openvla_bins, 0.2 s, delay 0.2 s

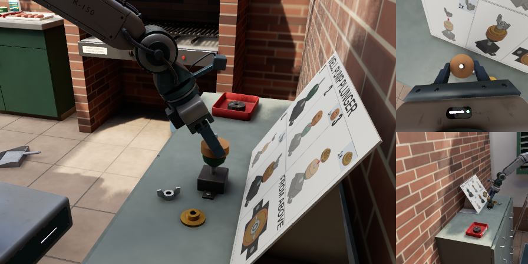R 32 23 712, 47 73 49, 24 43 -87, 56. Camera 432, 2 -90 -44

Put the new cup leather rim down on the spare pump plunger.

128 131 130 128 128 128 106
